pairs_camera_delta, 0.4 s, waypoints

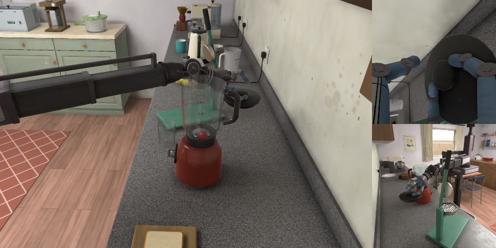R 221 -135 1120, 86 23 46, -41 84 35, 52, tips 0 -33 146, 31 16 147, -31 16 147. Camera 692, 1 -86 -51

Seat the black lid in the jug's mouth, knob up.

position x=+0 y=-43 z=-26 rotation rx=-0.3 ry=-0.5 rz=+0.9 grip=-14 thumb thumb_x=+0 thumb_y=+0 thumb_z=+0 index index_x=-17 index_y=-3 index_z=-4 middle middle_x=+16 middle_y=-2 middle_z=-4
